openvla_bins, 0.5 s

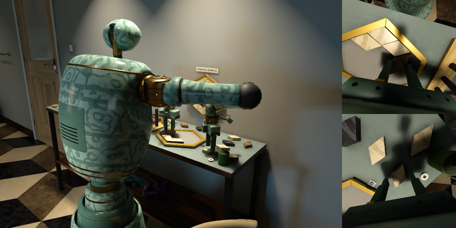R 189 155 1235, 0 96 29, 19 28 -94, 56. L -10 87 1415, 0 96 29, -77 -19 61, 37. Base. Camera 1305, 0 -96 -29

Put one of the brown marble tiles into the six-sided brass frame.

128 137 131 128 128 128 130 123 136 129 128 128 128 68 128 128 128
